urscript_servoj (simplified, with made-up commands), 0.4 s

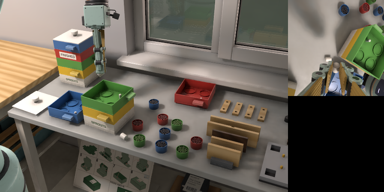R joints -3 34 108 -10 56 -102, 652 -15 155, -30 -16 -94, -88 -35 33, 19. Torso joints 37. Base. Camera -321 -714 739, 76 39 -52, 44 -90 -3
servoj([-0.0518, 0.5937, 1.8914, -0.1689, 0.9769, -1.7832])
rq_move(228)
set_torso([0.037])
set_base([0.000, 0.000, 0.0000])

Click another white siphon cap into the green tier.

servoj([-0.1831, 0.5425, 2.0428, -0.6254, 0.9645, -1.2025])
rq_move(255)
set_base([0.000, 0.000, 0.0001])
